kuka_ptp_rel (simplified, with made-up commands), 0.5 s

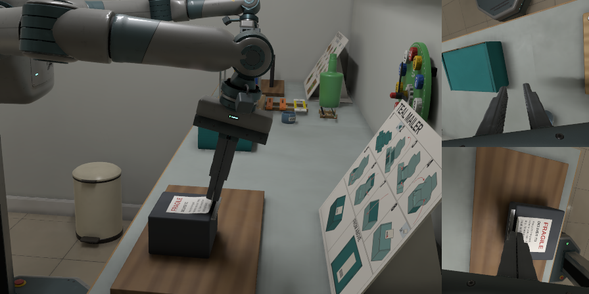R joints 101 55 -109 57 -78 97 -83, 626 -593 962, -22 3 -98, -97 10 22, 0. L joints 92 48 -84 54 -65 96 2, 709 415 1020, -6 -46 -88, 10 88 -47, 30. Torso joints 685. Base. Camera 640 -1501 1332, 0 95 -30, 100 1 3

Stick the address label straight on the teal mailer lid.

R: PTP_REL {A1 5.32, A2 4.72, A3 0.95, A4 8.72, A5 -0.64, A6 4.63, A7 4.48}
R: GRIP(0.0)
L: PTP_REL {A1 -0.04, A2 -0.23, A3 -0.03, A4 -0.42, A5 -0.02, A6 0.07, A7 -0.18}
